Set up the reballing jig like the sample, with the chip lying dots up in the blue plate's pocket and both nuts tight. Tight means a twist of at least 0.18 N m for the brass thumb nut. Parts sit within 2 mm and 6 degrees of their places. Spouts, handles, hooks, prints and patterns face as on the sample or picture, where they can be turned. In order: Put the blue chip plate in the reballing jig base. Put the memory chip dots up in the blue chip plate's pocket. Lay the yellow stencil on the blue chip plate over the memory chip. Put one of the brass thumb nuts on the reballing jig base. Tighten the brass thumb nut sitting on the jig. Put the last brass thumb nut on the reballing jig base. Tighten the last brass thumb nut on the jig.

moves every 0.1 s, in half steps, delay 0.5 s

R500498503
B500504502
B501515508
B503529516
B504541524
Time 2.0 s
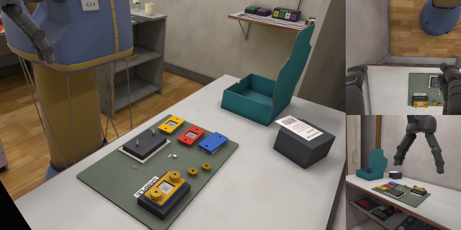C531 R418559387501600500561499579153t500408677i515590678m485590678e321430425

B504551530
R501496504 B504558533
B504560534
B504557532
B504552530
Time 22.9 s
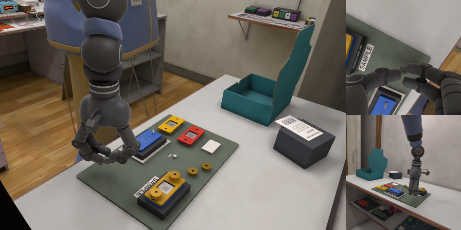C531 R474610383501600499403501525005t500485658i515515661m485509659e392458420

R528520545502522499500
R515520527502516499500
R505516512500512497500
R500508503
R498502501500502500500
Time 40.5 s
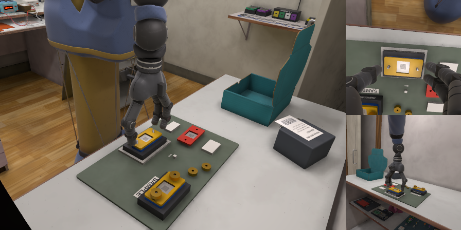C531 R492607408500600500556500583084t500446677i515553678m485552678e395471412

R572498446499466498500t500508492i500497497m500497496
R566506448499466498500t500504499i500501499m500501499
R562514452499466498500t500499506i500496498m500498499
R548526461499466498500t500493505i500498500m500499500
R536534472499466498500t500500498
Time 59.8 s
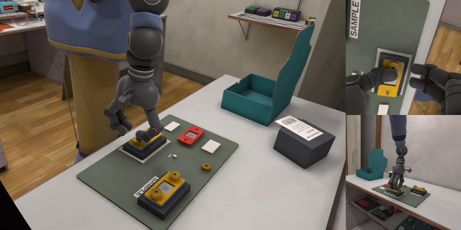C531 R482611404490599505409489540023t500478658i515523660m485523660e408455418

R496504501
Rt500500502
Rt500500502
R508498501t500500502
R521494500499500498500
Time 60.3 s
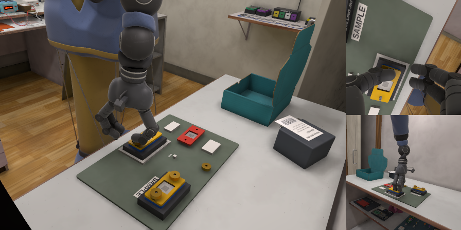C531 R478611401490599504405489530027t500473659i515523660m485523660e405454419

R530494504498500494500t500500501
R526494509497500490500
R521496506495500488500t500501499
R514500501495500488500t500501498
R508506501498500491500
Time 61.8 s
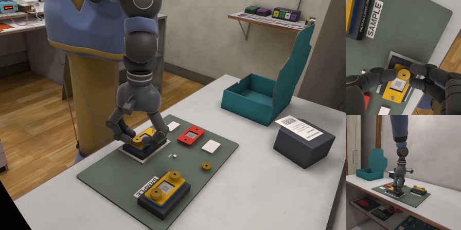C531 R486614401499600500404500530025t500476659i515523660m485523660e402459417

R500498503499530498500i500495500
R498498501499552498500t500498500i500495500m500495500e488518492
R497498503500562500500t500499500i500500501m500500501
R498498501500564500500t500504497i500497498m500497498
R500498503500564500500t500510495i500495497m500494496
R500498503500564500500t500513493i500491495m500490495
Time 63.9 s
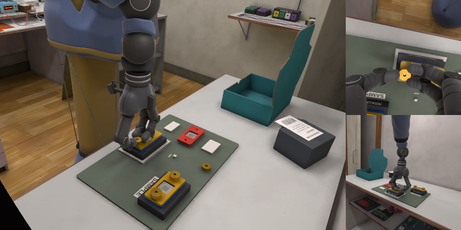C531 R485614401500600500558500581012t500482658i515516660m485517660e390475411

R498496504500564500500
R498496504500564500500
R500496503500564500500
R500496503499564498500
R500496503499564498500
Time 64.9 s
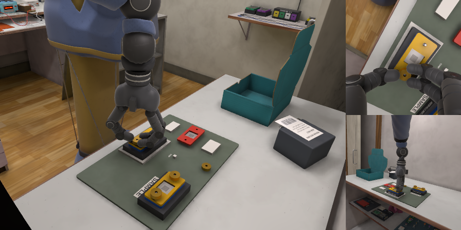C531 R485614401500600500598500482012t500482657i515515660m485517660e387484409

R500496503500494500500
hold
hold
hold
hold
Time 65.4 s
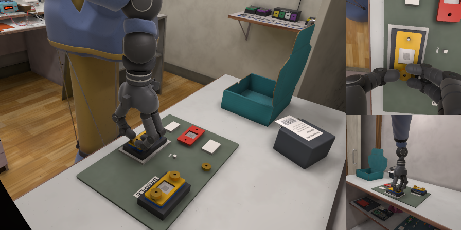C531 R485614402499600500581500441011t500482657i515513660m485518660e386487408

Rt500507497i500495497m500491496
R498494501t500502499i500499499m500498499
R498484501t500499500i500501500m500501500
R504472502499500498500t500497500i500503500m500502500
R525456495499498498500t500496500i500503499m500502499
R548446488499496498500t500494500i500507498m500504499
R565462484t500494500i500509499m500505499
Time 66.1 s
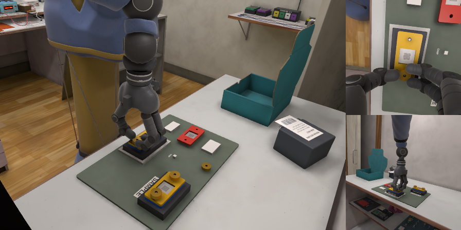C531 R485614402499600500584501446012t500482658i515514660m485518660e387485408

R577484479500496500500t500496501m500504500
R585494477500494497500
R593494476500492497500
R595496476500492497500
R597498475499494498500
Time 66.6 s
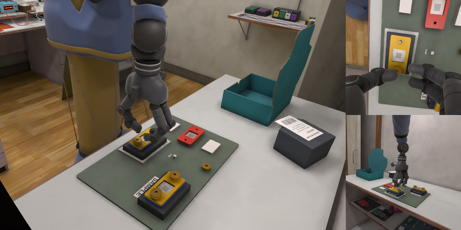C531 R494606399499600500585501448024t500476658i515521660m485523660e396477409

R588508477497494497500
R574520482499492496500
R549530487500492497500
R528536492500494497500
R511534498497496497500
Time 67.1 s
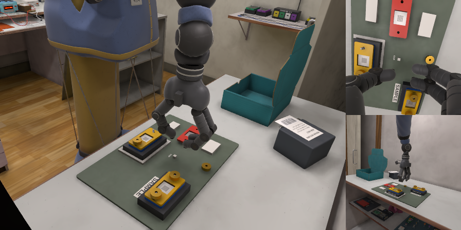C531 R516605393499600500588501453029t500474659i515525660m485525660e418470409

R503524500497498497500
R500512503
hold
hold
hold
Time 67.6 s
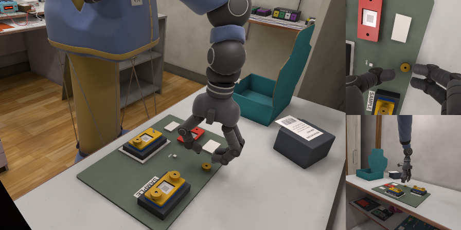C531 R532614388500600500591500458029t500474659i515525660m485525660e439471409

R497506500
R497514500
R497522500
R498524501500500500500
R498520501
R500512503
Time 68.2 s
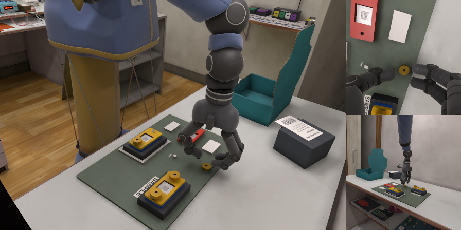C531 R532616388501600499591499459029t500474659i515525660m485525660e439473408

hold
hold
hold
Rt500507500i500495500m500495500
R498498501
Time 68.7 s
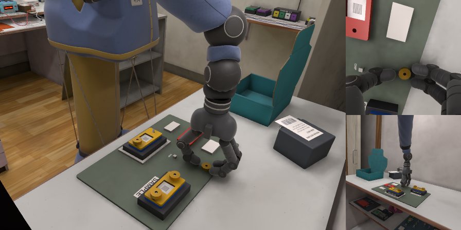C531 R532622388500600500591500459029t500474659i515525660m485525660e441475407

Rm500495500
Rt500503500i500495500m500495500
Ri500495500m500495500
Rt500498500i500500501m500499500
Rt500500498i500499499m500499499
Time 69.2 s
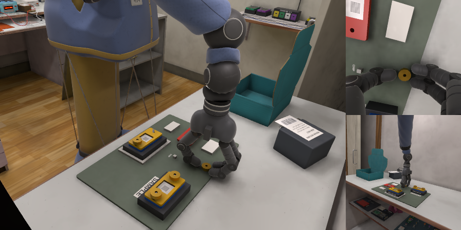C531 R532623388501600500591499459021t500478659i515522660m485522660e441476407

Rt500504497i500497498m500497498
Rt500507496i500496497m500495497
hold
R500492503t500506498i500495498m500494498
R500484503
R498472504500494500500
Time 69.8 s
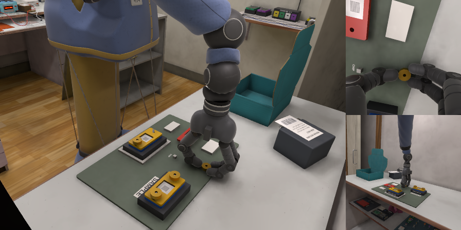C531 R532623388500600500591499459017t500479658i515519660m485518660e441476407

R498460504500486500500
R497446505500470500500i500495498
R491436508500448500500
R480432517500432500500
R464440528500422503500
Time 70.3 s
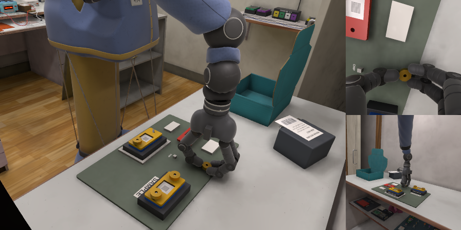C531 R531621388500600500591499459014t500481658i515518659m485517660e440474407

R450456537500416503500
R441472545501412502500
R438486548501410502500
R435494548501406502500
R435498548500406503500
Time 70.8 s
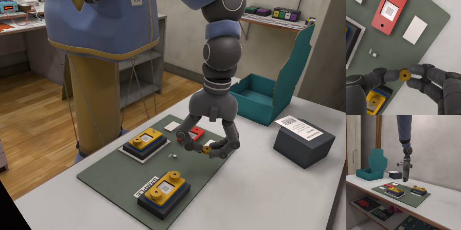C531 R528607390501600500600499502014t500481658i515518659m485517660e433463412

R437498549500406503500
R443500547501408502500
R447506540501410502500e472484513
R455514533501414502500e485488510
R467520526501418502500e495494504
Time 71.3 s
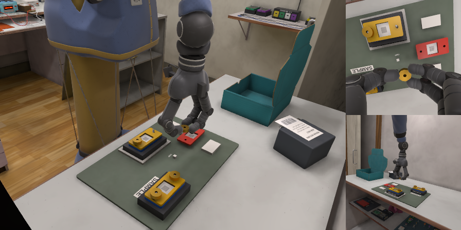C531 R512602402501600500564500576014t500481658i515518659m485517660e419454417

R479524518501424502500e506500498
R486524512500434500500e515504495
R494520505500454500500e513508494
R497514503500478500500
R500506503
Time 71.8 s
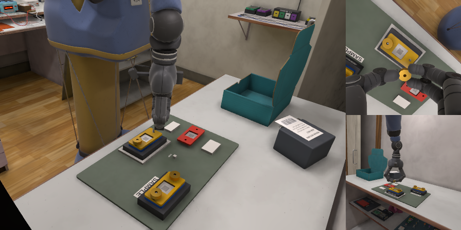C531 R499604412501600500494500600014t500481658i515518659m485517660e413450421

hold
hold
hold
R501500504
R502502506
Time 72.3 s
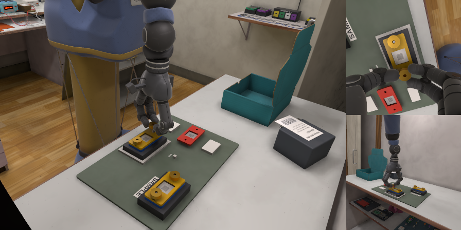C531 R496611414500600500446500584014t500481658i515518659m485517660e415450421

R501504504
R500506503
R500508503
R500508503
hold
R500496503
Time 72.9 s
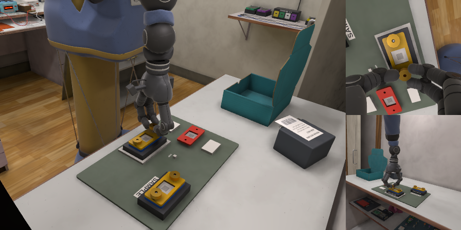C531 R496612415500600500446500584014t500481658i515518659m485517660e416451420

hold
hold
hold
hold
hold
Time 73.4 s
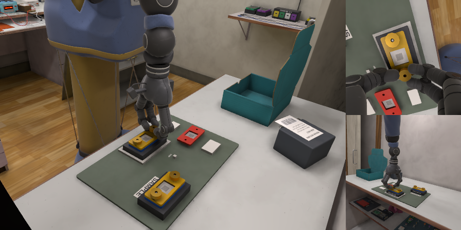C531 R496614415500600500446500584014t500481658i515518659m485517660e416452419

R498496501498540501500
R497496503498580501500t500505498i500496499m500495497
R497498503499596498500t500504498
R497498503499596498500e480526486
R497498503499596498500m500495498
R497498503500596500500
R495498504500596500500
R497498505500598500500e487524488
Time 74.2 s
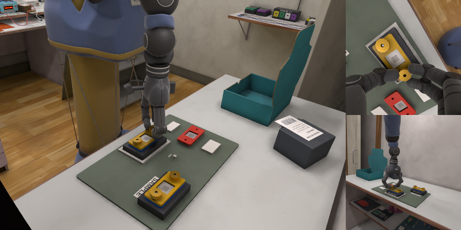C531 R496614414500600500481500598014t500481658i515518659m485517659e415454418

R498498504498596501500
R498498504498596501500
R498498507499596498500
R498498507499598498500
R498498507500596500500
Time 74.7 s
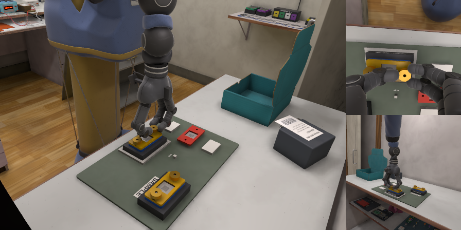C531 R495614415500600500572500569014t500481658i515517659m485517659e408461415

R500498506500596500500e492522491
R500498506499596498500
R500498506499592498500
R500498506500560500500
R500498506500522500500
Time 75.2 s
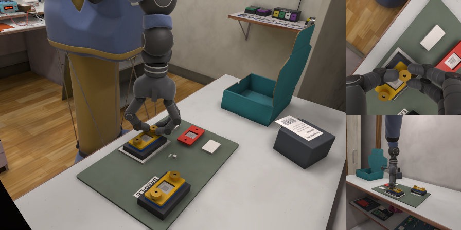C531 R495614415500600500599500486014t500481658i515517659m485517659e404468412

hold
hold
R498496504t500502499i500498499m500497499
R500494503t500501500i500499500m500499500
R500486503497500500500t500499500i500501500m500501500
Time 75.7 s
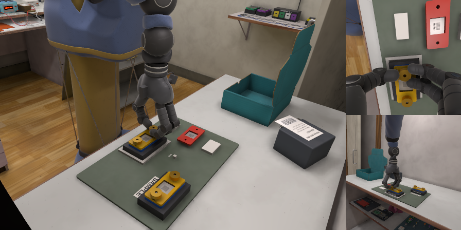C531 R495614416500600500572500430014t500481658i515517659m485517659e402471410

R500478503496500498500t500497500i500502500m500502500
R503474500493498495500t500496499i500503499m500503499
R504478499493498492500i500503500m500504500
R509486495493500492500t500498500i500503500
R516494491492500494500
R519500494492500494500
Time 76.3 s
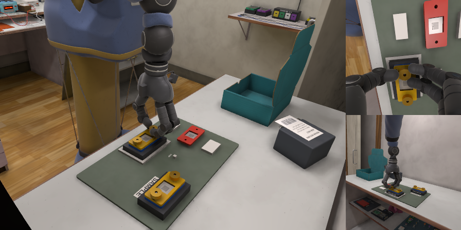C531 R495612415501600499571498430017t500479658i515519660m485519660e401470411

R519504497495498494500
R523504496497486497500
R526502493500474500500
R518502487500470500500t500500501
R502502480500470500500
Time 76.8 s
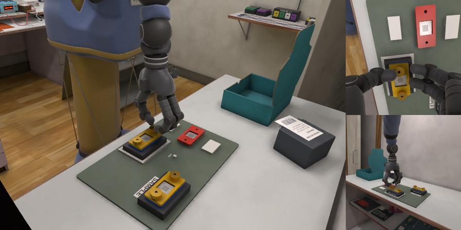C531 R499610414507599492571489430024t500476658i515522660m485522660e399471411

R484500487499470498500
R473500499499468498500t500499502
R474500519500468500500
R485500531500468500500t500497502e484504503
R503502537500468500500t500496502
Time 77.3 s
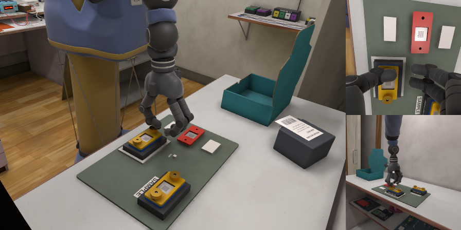C531 R504610410509599494584489447024t500476658i515522660m485522660e401471411

R519502534500468500500
R527502516500468500500t500496503
R527502501502468499500
R514502488502468499500
R497504481502468499500
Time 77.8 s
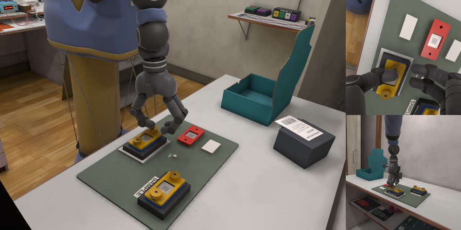C531 R500611415512599496596488474023t500477657i515522660m485522660e396471412

R481502487502470499500
R470502499500470500500
R470502520499468498500
R479502534500468500500t500497503
R497502539500468500500
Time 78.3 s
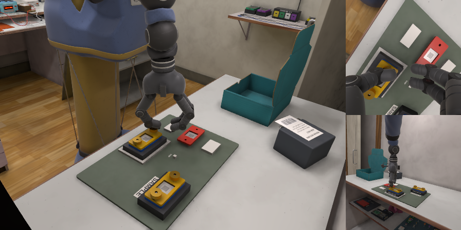C531 R505610414511599500599489503025t500475658i515522660m485522660e401469412

R513504534500468500500t500497503
R523504517502468499500
R524504500503468500500
R510504487502470499500
R494504481502470499500
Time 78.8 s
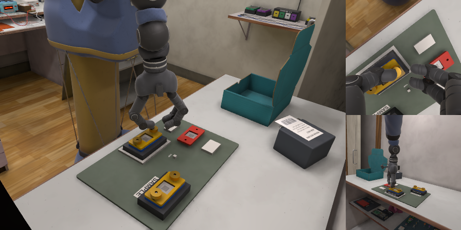C531 R500610418511599503594488531025t500476659i515522660m485522660e397469413

R477504485502468499500e480504501
R467504499502468499500t500497502e474502504
R467502520502468499500
R476502534502468499500t500495502
R494504536500468500500
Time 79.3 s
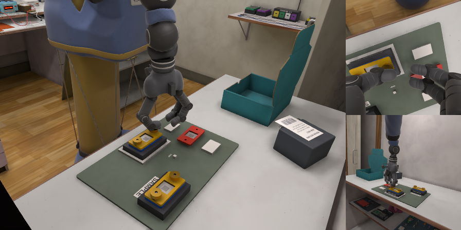C531 R503610418509599506582489557024t500476659i515522660m485522660e402467413

R509504532501468502500t500497502
R519504516503468500500
R521504497503470500500t500500502
R507504484502470499500
R492502478502468499500t500499502
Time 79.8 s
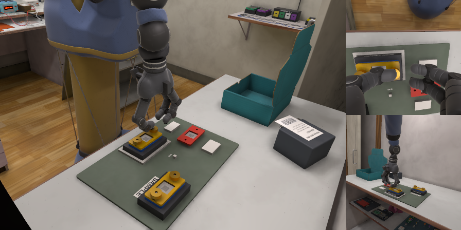C531 R498611421508599508561489578026t500474659i515522660m485522660e400464414

R474502485502468499500
R463502497502468499500
R465502514501468502500
R472502526501470502500
R485502523501482502500
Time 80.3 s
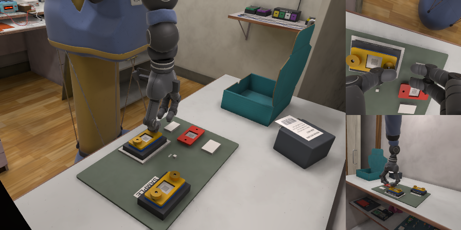C531 R500611420504599510536489593024t500476658i515522660m485522660e407461415

hold
R495504507t500499502
hold
R497504508503498500500
R502504517503490500500t500500502
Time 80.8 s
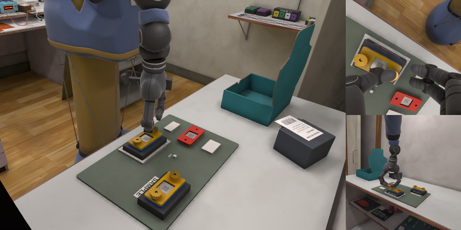C531 R494611422502599511511489599026t500474659i515522660m485522660e405459417

R510504523503480500500
R519504513503474500500e537494497
R520504496503474500500e538494499
R508504482502474499500
R492502475502474499500
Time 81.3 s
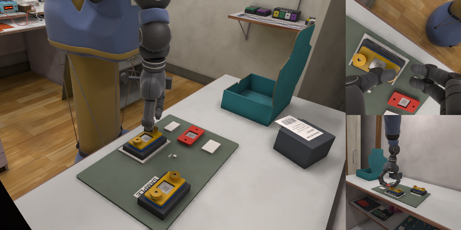C531 R494611423501599511508489599025t500475659i515522660m485522660e406458417

R475502480503474500500t500496502
R464502492501474502500t500495502
R465502509500474500500
R473502523500474500500
R491502529501474502500t500497502
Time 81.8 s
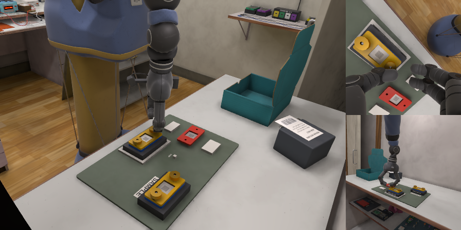C531 R497611421498599511484488598022t500478658i515522660m485522660e412455418

R507504526501474502500t500498502
R519504513501474502500
R521502497501474502500t500499502
R513502481503474500500
R498502473503474500500
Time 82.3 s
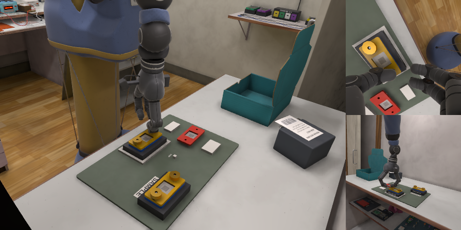C531 R491611422496599510461489591026t500474659i515522660m485522660e411453420

R479502476501474502500t500497503
R467502486501474502500
R464502504501474502500
R472502519500474500500e501492504
R488504526501474502500t500498502
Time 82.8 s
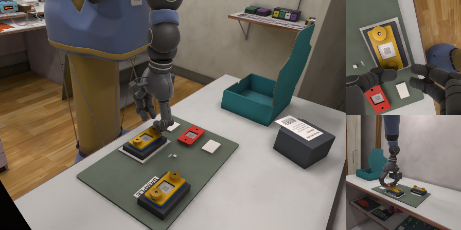C531 R494611420493599510440488579024t500477658i515522660m485522660e419451420

R507504526501474502500
R519504513501474502500
R521504497501474502500
R516504481501474502500e518518487
R502502472501474502500e492532478
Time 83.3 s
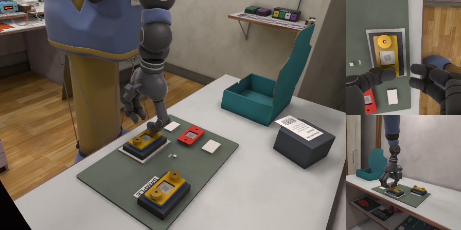C531 R489611420492599507423489563026t500475659i515522660m485522660e418447422

R484502472501474502500e480526483
R470502484501474502500
R469502500498474501500
R473502515498474501500t500497502
R487504525500474503500
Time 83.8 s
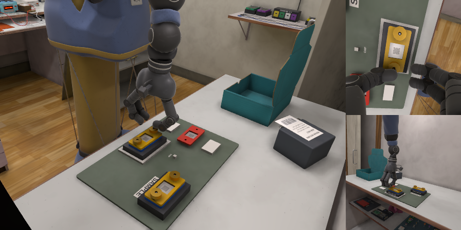C531 R492611417490599505410488542023t500477658i515522660m485522660e422449421

R504504526503474503500
R519504516501474502500t500499502
R527502501501476502500e526514488
R522496492500484500500e504526480
R511494488e483526480
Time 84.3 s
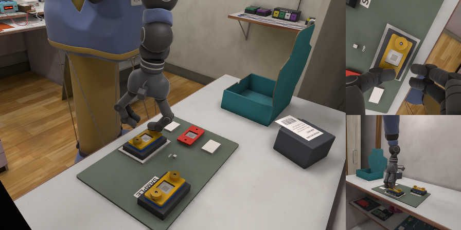C531 R487611417489599502403489520026t500474659i515522660m485522660e419447422

R508492491499498493500e473524487
R513494494499500490500e466520487
R517496498500500487500t500500499e466522487
R515502503500500487500t500502498
R508506503499500490500
